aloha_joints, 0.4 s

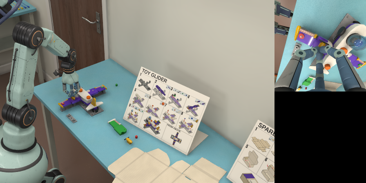R joints -25 1 126 -8 42 29, 308 144 80, 1 0 -100, 100 2 1, 0, tips 0 -9 147, 7 2 145, -7 1 145. Torso joints 157. Base. Camera -445 -1431 1300, 50 65 -57, 80 -61 0
[-0.436, 0.025, 2.202, -0.135, 0.730, 0.514, 0.00, 0.000, -0.009, 0.147, 0.007, 0.002, 0.145, -0.007, 0.001, 0.145, 0.157, 0.000, 0.000, 0.000]

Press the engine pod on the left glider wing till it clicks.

[-0.439, -0.002, 2.185, -0.126, 0.786, 0.505, 0.04, 0.000, -0.014, 0.146, 0.011, 0.007, 0.146, -0.010, 0.008, 0.147, 0.157, 0.000, 0.000, 0.000]
